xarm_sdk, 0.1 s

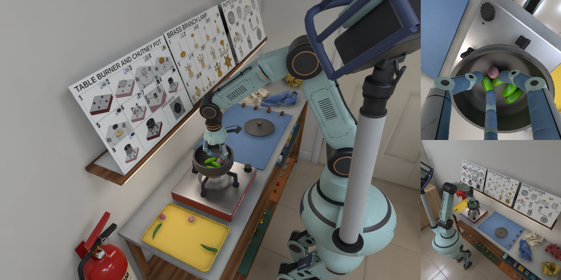R 438 59 1032, -1 -14 -99, -3 99 -13, 31, tips 0 -23 146, 20 11 147, -20 12 146. Base. Camera 23 810 1791, 40 -67 -62, -88 -47 -7
arm.set_servo_cartesian([437.8, 58.7, 1032.5, -172.2, -0.6, -178.1])
arm.set_gripper_position(184)
arm.move_thumb(0.0, -23.4, 146.4)
arm.move_index(20.5, 11.4, 146.6)
arm.move_middle(-20.1, 11.7, 146.4)
base.move(0.0, 0.0, 0.0)

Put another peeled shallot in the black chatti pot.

arm.set_servo_cartesian([440.2, 68.5, 1063.5, -172.6, -0.2, -181.1])
arm.set_gripper_position(194)
arm.move_thumb(0.0, -23.6, 146.4)
arm.move_index(21.5, 12.5, 146.6)
arm.move_middle(-21.1, 12.7, 146.4)
